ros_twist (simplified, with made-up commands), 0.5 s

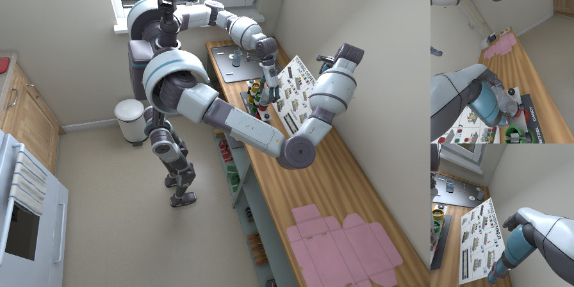R 724 -194 1230, 1 -1 -100, 64 77 0, 119, tips 21 -14 152, 30 130 154, 6 130 155. L 526 -66 1061, 2 0 -100, -14 99 -1, 67, tips 21 -14 153, 30 -101 155, 6 -101 155. Base. Camera -134 -870 2012, 24 51 -83, 94 -34 7

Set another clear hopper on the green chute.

right_twist: {linear: {x: 0.000, y: 0.000, z: 0.000}, angular: {x: 0.00, y: 0.00, z: 0.00}}
right_gripper: {position: 0.119}
right_thumb: {thumb_x: 0.000, thumb_y: 0.000, thumb_z: 0.000}
right_index: {index_x: 0.000, index_y: 0.000, index_z: 0.000}
right_middle: {middle_x: 0.000, middle_y: 0.000, middle_z: 0.000}
left_twist: {linear: {x: 0.007, y: 0.009, z: 0.129}, angular: {x: 0.00, y: 0.00, z: 0.03}}
left_gripper: {position: 0.070}
left_thumb: {thumb_x: 0.000, thumb_y: 0.000, thumb_z: 0.000}
left_index: {index_x: 0.000, index_y: -0.002, index_z: 0.000}
left_middle: {middle_x: 0.000, middle_y: -0.003, middle_z: 0.000}
cmd_vel: {linear: {x: 0.000, y: 0.000}, angular: {z: 0.000}}
